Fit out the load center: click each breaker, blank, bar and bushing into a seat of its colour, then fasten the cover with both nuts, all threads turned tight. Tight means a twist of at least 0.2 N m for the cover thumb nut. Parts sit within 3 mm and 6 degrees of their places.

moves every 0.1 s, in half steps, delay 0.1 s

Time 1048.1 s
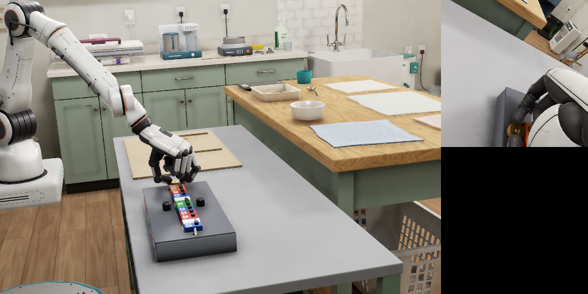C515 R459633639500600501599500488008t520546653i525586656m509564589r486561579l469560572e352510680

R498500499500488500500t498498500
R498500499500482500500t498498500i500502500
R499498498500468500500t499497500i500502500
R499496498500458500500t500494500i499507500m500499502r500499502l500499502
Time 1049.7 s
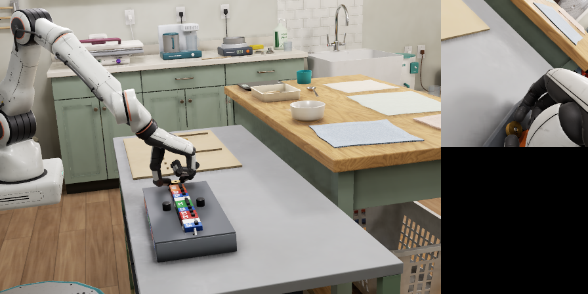C515 R459633638500600500590500544011t525543654i525590656m509562604r486557593l470555584e360516670

R498500501500502500500t500499500i500499500
Rt501507497i501490496m500500497r500500497l500500497
R499498502500504500500t502515493i503482492m500499495r500500496l501500496
R499498502500504500500t502520491i504479489r500500496l501501496
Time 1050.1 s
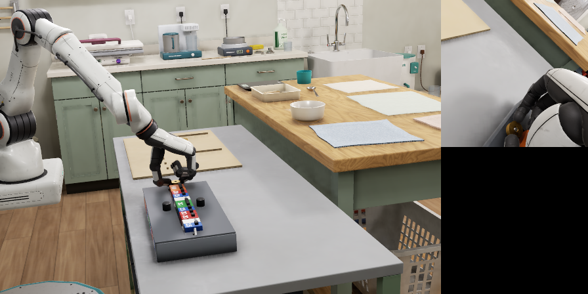C515 R459633638500600501590500543009t525544653i525587656m509562603r486557592l470555583e360516670

R498498499500506500500i504481491m500500495r500500496l501501496
R498498499500514500500t502521491i503480490m500500495r500500496l501501496
R498498501500524500500i503480490m500500496r500501496
R498500499498528499500m500500496r500501496l500501497
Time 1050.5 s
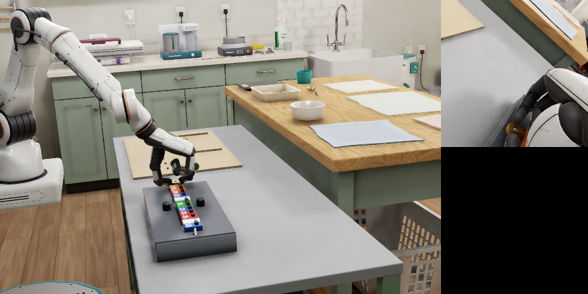C515 R459633638499600501594501535008t523545654i525586656m509561596r486557587l470557578e359515671

R498500499499528498500m500500496r499501496l500501497
R498500499501528498500t505520491m500500496r499501496l500501497
R498500499500528500500m500501497l500501497
R498500501500528500500m500502498r500502498l500501498
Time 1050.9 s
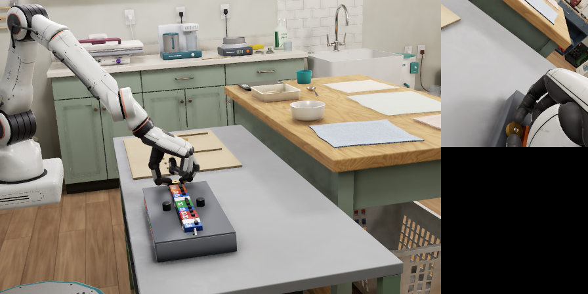C515 R459633638499600501599501514007t521545654i525586656m509562591r486558582l470558574e356513675

R498500501498530499500
R496500501498530499500
R496500499498528499500t508520491m500501499r499502499
R496500499498530499500
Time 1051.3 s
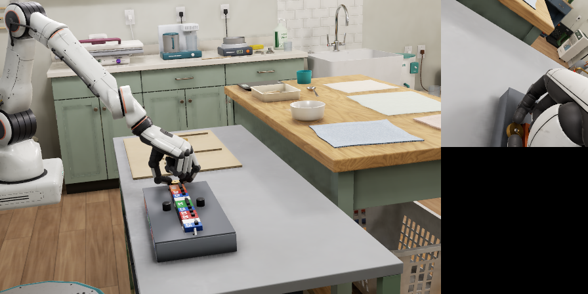C515 R459633638499600501600501495007t520546653i526586656m509563590r486560580l469559573e353511678

R497500497498528499500
R497500497500518500500
hold
Rt512520491
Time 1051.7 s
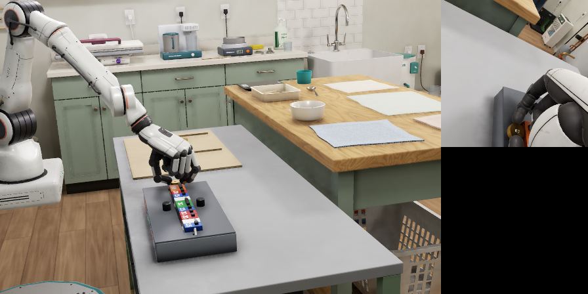C515 R459633639500600501598500478008t517546654i526586656m509564589r485561580l469559572e351510681

hold
R497502497498502499500
R497502497498488499500
R497502497500474500500t510516493i502484492
R497502497502474501500t503506498i500494497
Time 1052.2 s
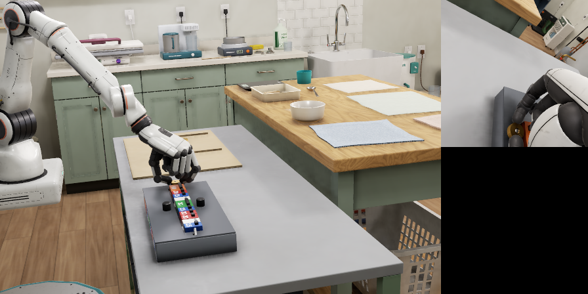C515 R459633639500600500599500483008t519546654i526586656m509564589r485561580l469559572e352510680

R496500499500482500500t498499500i500501500
R498500499500484500500t497498500
R498500499500482500500t498498500i501502500
R499498498502474501500t499497500i500502500
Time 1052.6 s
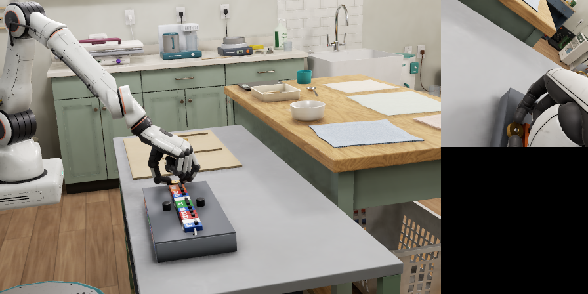C515 R459633638500600500600500500010t519545654i526588657m509564589r485561580l469559572e353511678

R501496498502468501500t500495500i499505500m500499502r500499501l500499501
R500496500500478500500t502493501i498509500m500499507r500499502l500499502
Rt504495501i498507500m500497510r500497509l501497508
Rt504497501i499503500m500498510r500499506l501499505
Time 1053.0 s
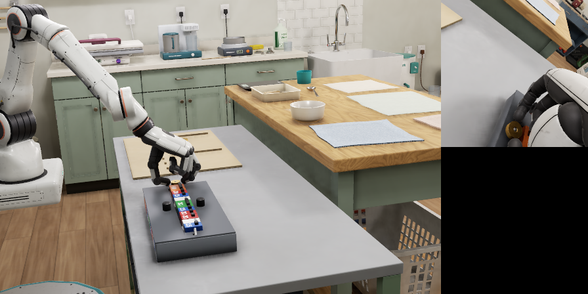C515 R459633638499600500598501519018t518539654i525594657m509563592r486560581l468558574e356513675

Rt503499501m500500508r500499503l501499503
R498496499t502499500m500501505r500500503l501500502
R498478506i500501500r500501504
R499456518m500500502r500501504l500500502
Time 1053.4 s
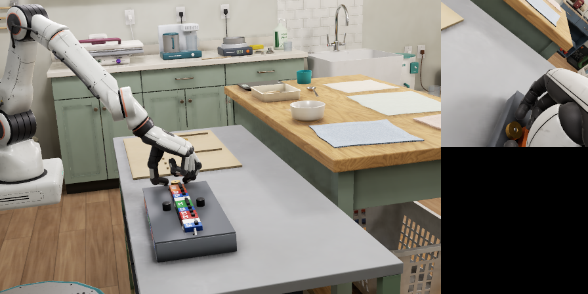C515 R459632638499600500598501519022t522536655i524597657m509562603r486558587l469556579e355513675

R499454549r500500503l500500502
R498470582l500500502
R497490609500498500500r500499502l501500502
R497500624l501500502
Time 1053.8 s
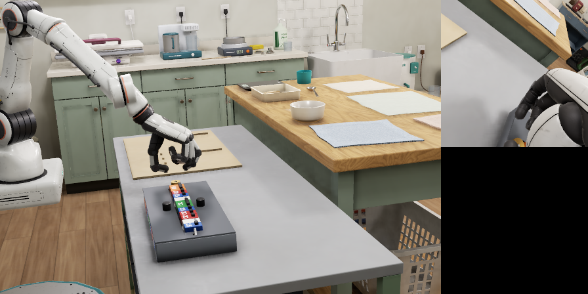C515 R459625648500600500598500519023t523536654i524598657m509562606r486558592l469556582e350510681

R497504626r500499501
R496506629l500499501
R496506628
R499506626
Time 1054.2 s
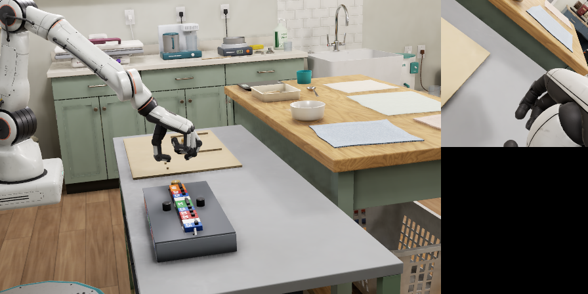C515 R458625675500600500598501519023t523536654i524598657m509562606r486557594l470556584e343507690

R498506628l501500500
R496506628502498501500
R497504626
R497504624
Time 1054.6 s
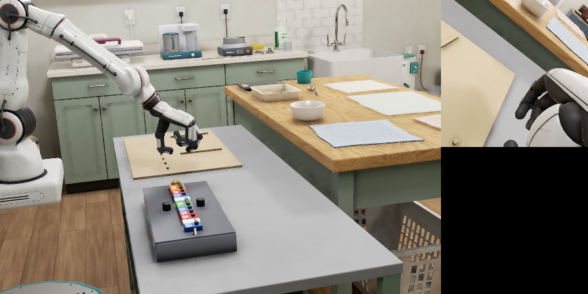C515 R458627703499600499598501520023t523536654i524598657m509562606r486557594l470555585e341506695

R497506619
R497506619
R497504617
R498504622
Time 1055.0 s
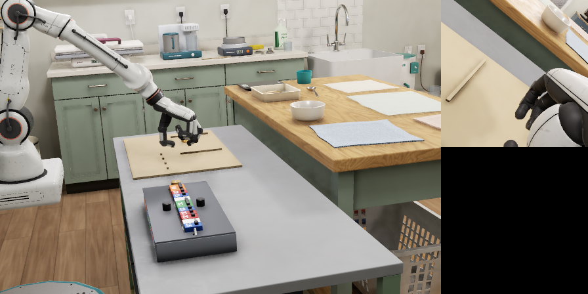C515 R457629729499600499598501520023t523536654i524598657m509562606r486557594l470555585e343507699

R496506621502498499500
R497508626
R497508626
R496506623
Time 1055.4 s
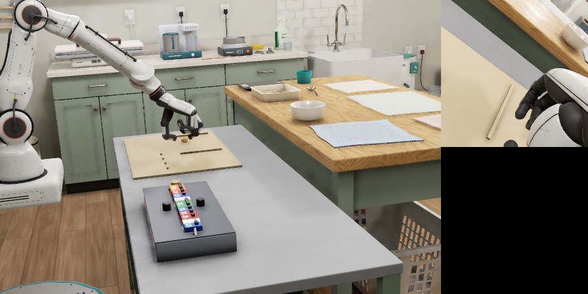C515 R457630756499600499598501521023t523536654i524598657m509562606r486557594l470555585e349509707

R496504621
R498506615
R497506601
R496506582
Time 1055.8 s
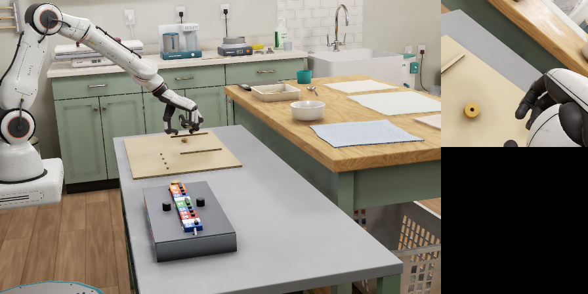C515 R456632782499600499598501521023t523536654i524598657m509562606r486557594l470555585e355513718

R497510564
R499516543
R499514520
R498506506
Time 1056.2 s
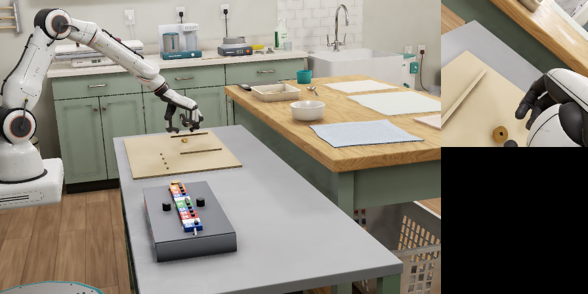C515 R456635797499600499598501521023t523536654i524598657m509562606r486557594l470555585e359518726

hold
hold
hold
hold
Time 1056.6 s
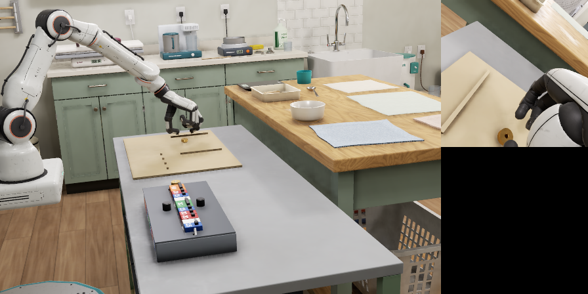C515 R456636799500600500598501521023t523536654i524598657m509562606r486557594l470555585e360518727

hold
R502498494
hold
hold
hold
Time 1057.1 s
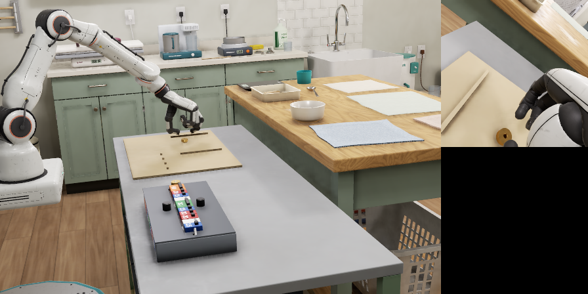C515 R456636798500600500598500521023t523536654i524598657m509562606r486557594l470555585e360518727

R494508498502498501500
R490522497t501503500i500497500
R493530496t500502500i500498499
R499530498t501504499i501496498m500500497r500500498l500501498
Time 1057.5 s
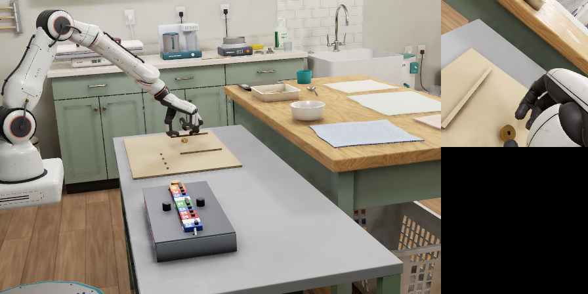C515 R455639798499600500598501522021t524537654i524596657m509562606r486557594l470555585e360518727

R499524498t500499500i500499500m499500500r500499500l500501500
R499516498t500502500i500497500m500500499r500500499l500500499
Rt500500501i500499501m500500502r500500501l500499501
R499500498t500501500i500498500m500500501
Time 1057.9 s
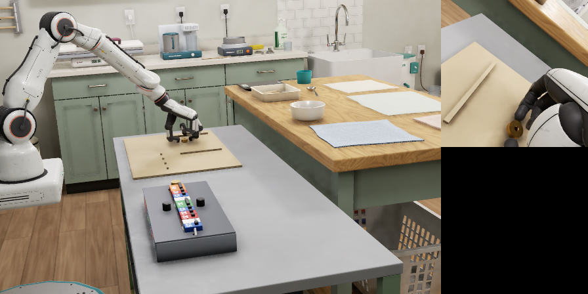C515 R455644798499600500598501522018t524539654i524594656m509562604r486557593l470556584e362520729

Rt501505498i501495498m500500497r500501497l501500498
Rt500501500i500499500m499500500r500501500l501500500
Rt500503499i500497499m500500499r500500499l501501499
Rt500502501i500497501m500500502r500500502l500500502
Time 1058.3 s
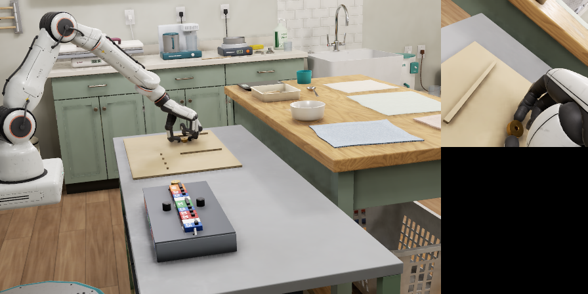C515 R455644798499600501598501522013t524542654i525591656m509561604r486558592l470555583e362520729

Rt500503501
Rt500503501i500500501r500500501
Rt500500499i500499500
Rt501503498i501495498m500500498r500500497l500500498
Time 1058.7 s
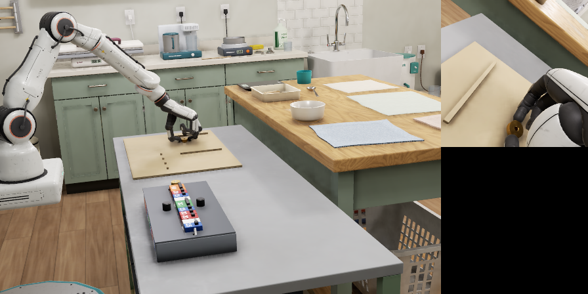C515 R455644798499600501598501522010t524544655i525590657m509561605r486557594l470555585e362520729

Rt501506497i501492496m500500495r500500496l501501496
Rt501507497i501492496r500500496
Rt500508497i501492497m500500495r500500496l501501496
Rt501508498m500500496r500500496l501501497
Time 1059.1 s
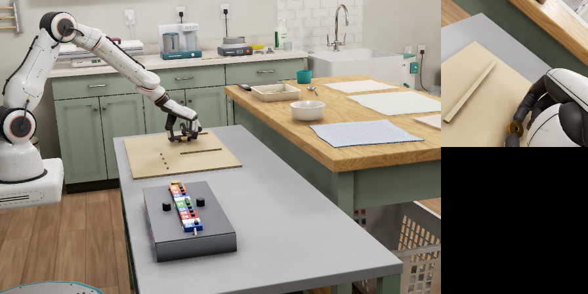C515 R455644798499600501598501522009t525545653i525587655m509561600r486557589l470556581e362520729

Rm500500496r500501496l501501497
Rm500500496r500501496l500501497
R499494498m500500496r500501496l500501497
R499474498m500500496r499501496l500501497
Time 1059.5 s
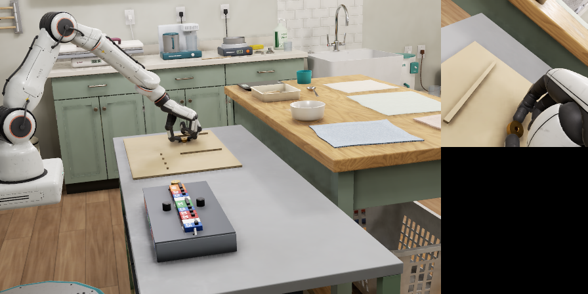C515 R455644798499600500598501522008t524545654i525587656m509562594r486558584l470558576e362520729

R499454498m500501497r499501496l500501497
R498462499
R498486499t501508497m500502498r500502498l500501498
hold
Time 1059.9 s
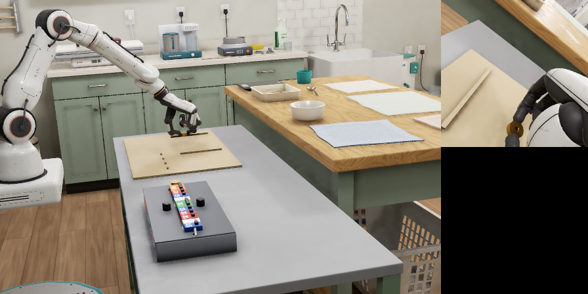C515 R455638798499600501598500522009t524545654i525587656m509563591r486559580l469559573e360518727

hold
B500499500
B500492500
B500480500
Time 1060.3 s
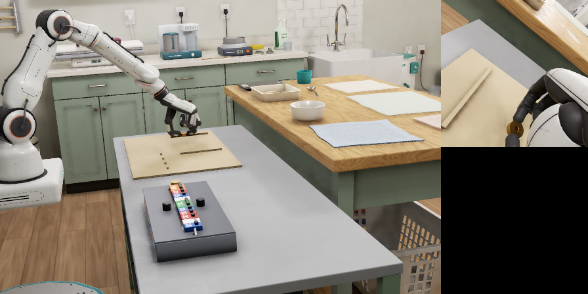C515 R455638798499600500598501522009t524545654i525587656m509564589r486560579l469560572e360518727

B501465500
B501453500
B501445500
B502441500
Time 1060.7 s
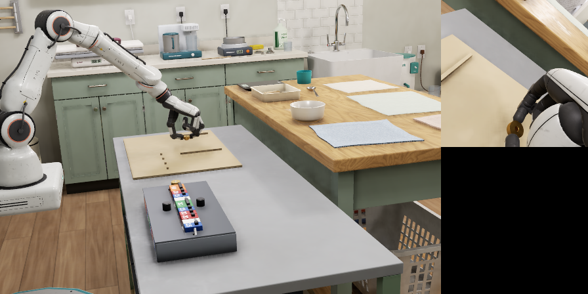C515 R459638782499600500598501522009t524545654i525587656m509564589r486560579l469560572e363518713

B502440500
B501445500
B501452500
B501463500
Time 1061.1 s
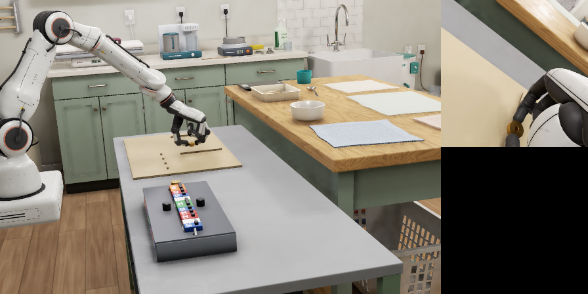C515 R465638757499600501598501522009t524545654i525587656m509564589r486560579l469560572e369518689

B501477500
hold
hold
R498498501
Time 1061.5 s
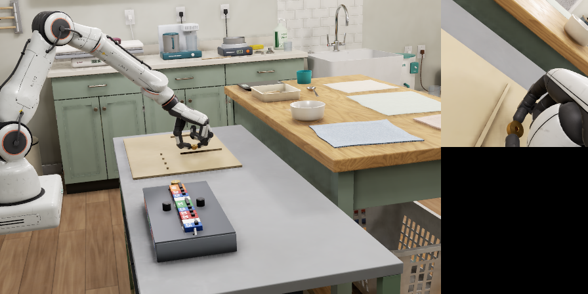C515 R467638749499600501598501522009t524545654i525587656m509564589r486560579l469560572e372518678

hold
hold
hold
R499494496
R499474487
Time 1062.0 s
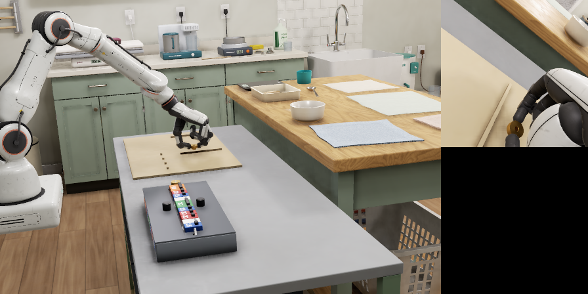C515 R467638750499600501598501522009t524545654i525587656m509564589r486560579l469560572e372518679

R500454471
R501452436
R501468403
R505480381
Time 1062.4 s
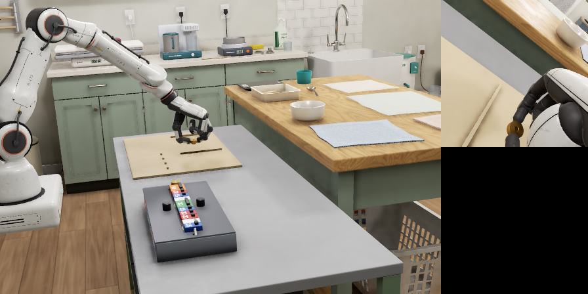C515 R467631743500600501598500522009t524545654i525587656m509564589r486560579l469560572e368515673

R507486369
R505488369
R503488366
R504488364
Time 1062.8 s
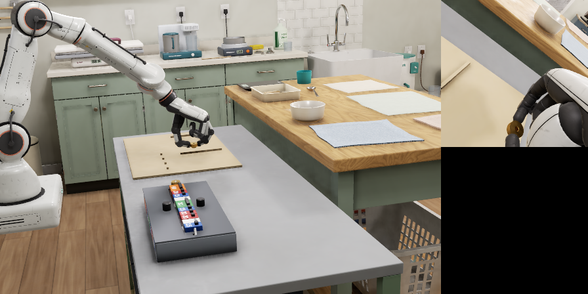C515 R469628716500600501598500522009t524545654i525587656m509564589r486560579l469560572e361509661

R506488365
R506488371498502501500
R506488371
R505490369
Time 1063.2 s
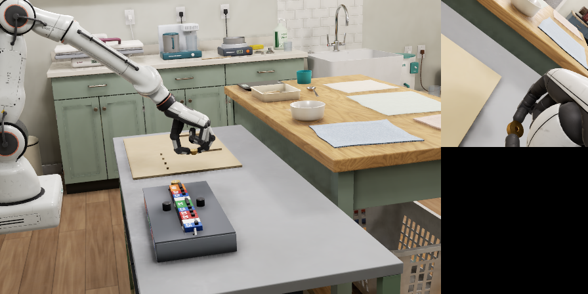C515 R470626688500600502598500521009t524545654i525587656m509564589r486560579l469560572e355507652

R505488369
R503490366
R504490364
R505490367
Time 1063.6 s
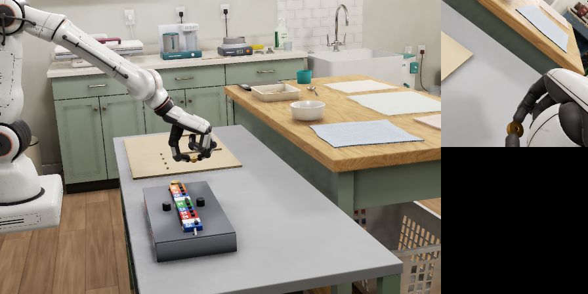C515 R472623659499600502598500521009t524545654i525587656m509564589r486560579l469560572e352506647

R506490365
R506494365
R505498369498502499500
R503500368
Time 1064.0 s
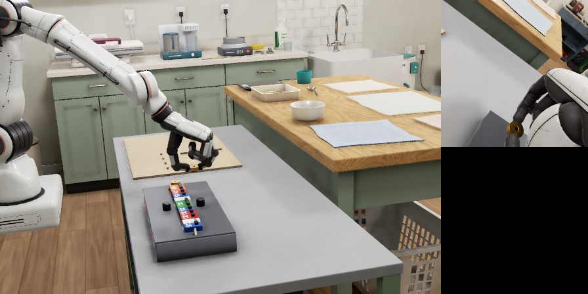C515 R473621631500600502598500521009t524545654i525587656m509564589r486560579l469560572e356507642

R503498366
R505498369
R505500367
R505500367
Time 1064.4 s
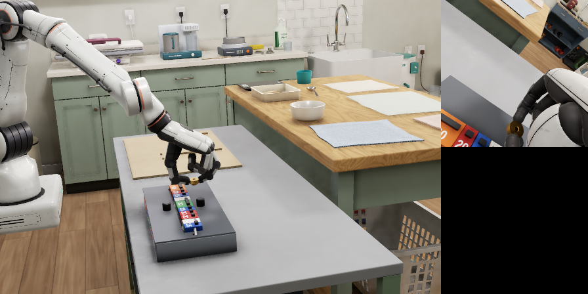C515 R475621602500600502598500521009t524545654i525587656m509564589r486560579l469560572e363510633

R504500372t502508497
R503500374
R503500383
R502504401
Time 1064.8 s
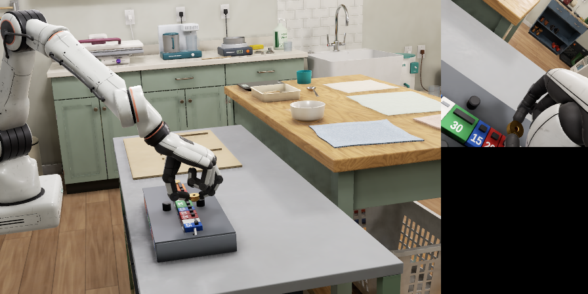C515 R476622573500600502598500521009t524545654i525587656m509564589r486560579l469560572e371517619

R502508418
R503516445498502499500
R501522467
R499516487
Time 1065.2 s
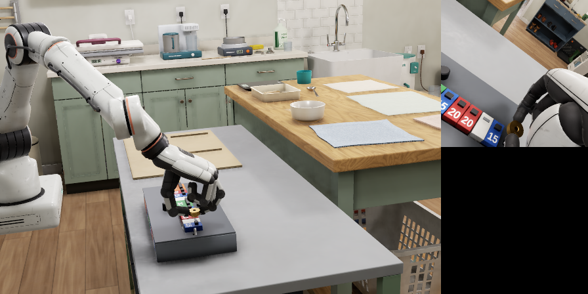C515 R477624555499600502598500520009t525545654i525587656m509564589r486560579l469560572e376524609

R499504498
hold
hold
hold
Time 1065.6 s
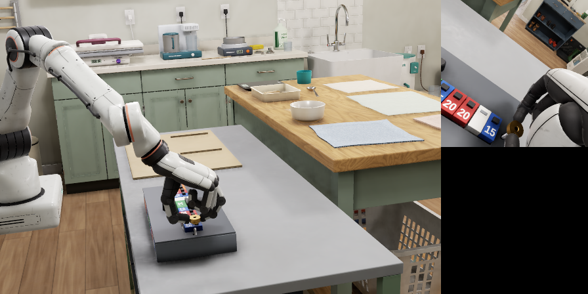C515 R477626553500600501598500520009t525545654i525587656m509564589r486560579l469560572e377525607

hold
R499498504
R498496506
hold
R497496503
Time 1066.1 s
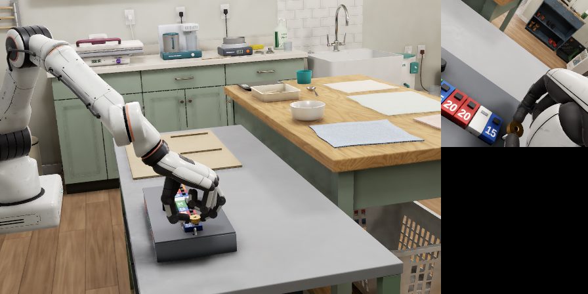C515 R477626553500600501598500520009t525545654i525587656m509564589r486560579l469560572e377525608

hold
hold
R498504499496500499500
R497508497494500498500
R496508499
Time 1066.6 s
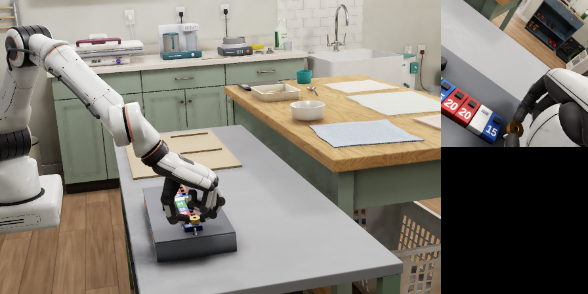C515 R477627553500600499598500520009t525545654i525587656m509564589r486560579l469560572e377524608

R498504501
R498506501
R498506501
R498506501
